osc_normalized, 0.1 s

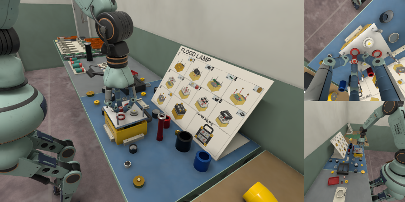R 292 -370 132, 1 0 -100, 94 34 0, 15, tips 0 -15 146, 13 8 146, -14 8 146. Base. Camera 124 -820 459, 46 71 -53, 85 -52 5

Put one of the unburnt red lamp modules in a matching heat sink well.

[-0.003, 0.008, -0.044, 0.000, 0.000, 0.000, 1.00, 0.000, 0.000, 0.000, 0.000, 0.000, 0.000, 0.000, 0.000, 0.000, 0.000, 0.000, 0.000]
